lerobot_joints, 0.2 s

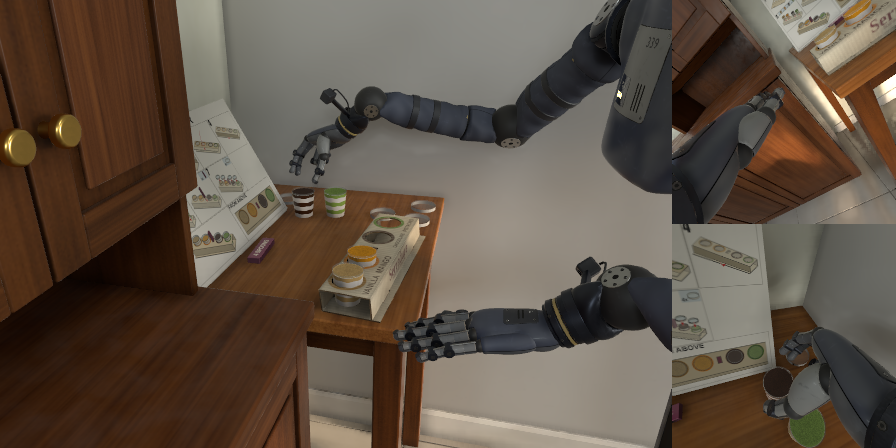R joints 30 38 -19 83 25 -60 68, 670 -371 906, 33 35 -88, 72 -69 0, 68, tips 15 5 125, 24 88 126, 6 88 125, -10 40 66, -21 39 59. L joints -22 56 -43 137 -35 -56 77, 320 199 827, 31 -3 -95, -95 11 -31, 31, tips 55 -104 74, 27 -144 97, 4 -155 100, -18 -145 97, -40 -123 85. Torso joints 739. Base. Camera 394 803 1302, 16 -90 -40, -99 -17 -1
{"right_j1.pos": 29.7, "right_j2.pos": 37.6, "right_j3.pos": -19.0, "right_j4.pos": 83.3, "right_j5.pos": 24.6, "right_j6.pos": -60.1, "right_j7.pos": 67.6, "right_grip.pos": 71, "right_thumb_x.pos": 14.8, "right_thumb_y.pos": 5.0, "right_thumb_z.pos": 124.6, "right_index_x.pos": 23.8, "right_index_y.pos": 88.3, "right_index_z.pos": 125.6, "right_middle_x.pos": 6.0, "right_middle_y.pos": 88.2, "right_middle_z.pos": 125.5, "right_ring_x.pos": -9.9, "right_ring_y.pos": 39.8, "right_ring_z.pos": 65.9, "right_little_x.pos": -21.0, "right_little_y.pos": 38.6, "right_little_z.pos": 59.4, "left_j1.pos": -21.9, "left_j2.pos": 56.5, "left_j3.pos": -42.5, "left_j4.pos": 136.6, "left_j5.pos": -35.5, "left_j6.pos": -55.7, "left_j7.pos": 77.2, "left_grip.pos": 32, "left_thumb_x.pos": 55.5, "left_thumb_y.pos": -103.6, "left_thumb_z.pos": 74.5, "left_index_x.pos": 26.6, "left_index_y.pos": -143.9, "left_index_z.pos": 96.5, "left_middle_x.pos": 4.0, "left_middle_y.pos": -155.4, "left_middle_z.pos": 99.9, "left_ring_x.pos": -17.7, "left_ring_y.pos": -145.4, "left_ring_z.pos": 97.4, "left_little_x.pos": -40.2, "left_little_y.pos": -122.8, "left_little_z.pos": 85.0, "t1.pos": 738.8, "forward.pos": 0.0, "left.pos": 0.0, "turn_left.pos": 0.0}

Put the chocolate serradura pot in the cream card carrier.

{"right_j1.pos": 29.8, "right_j2.pos": 37.0, "right_j3.pos": -19.3, "right_j4.pos": 81.8, "right_j5.pos": 24.3, "right_j6.pos": -58.9, "right_j7.pos": 67.2, "right_grip.pos": 71, "right_thumb_x.pos": 15.0, "right_thumb_y.pos": 5.1, "right_thumb_z.pos": 124.6, "right_index_x.pos": 23.8, "right_index_y.pos": 88.4, "right_index_z.pos": 125.6, "right_middle_x.pos": 6.0, "right_middle_y.pos": 88.4, "right_middle_z.pos": 125.5, "right_ring_x.pos": -9.9, "right_ring_y.pos": 39.9, "right_ring_z.pos": 65.8, "right_little_x.pos": -20.7, "right_little_y.pos": 38.7, "right_little_z.pos": 59.4, "left_j1.pos": -21.9, "left_j2.pos": 56.5, "left_j3.pos": -42.5, "left_j4.pos": 136.6, "left_j5.pos": -35.4, "left_j6.pos": -55.6, "left_j7.pos": 77.2, "left_grip.pos": 33, "left_thumb_x.pos": 55.5, "left_thumb_y.pos": -103.6, "left_thumb_z.pos": 74.5, "left_index_x.pos": 26.7, "left_index_y.pos": -143.8, "left_index_z.pos": 96.6, "left_middle_x.pos": 4.2, "left_middle_y.pos": -155.8, "left_middle_z.pos": 99.6, "left_ring_x.pos": -18.3, "left_ring_y.pos": -145.5, "left_ring_z.pos": 97.3, "left_little_x.pos": -40.3, "left_little_y.pos": -122.1, "left_little_z.pos": 85.8, "t1.pos": 738.8, "forward.pos": -0.1, "left.pos": 0.0, "turn_left.pos": 0.0}
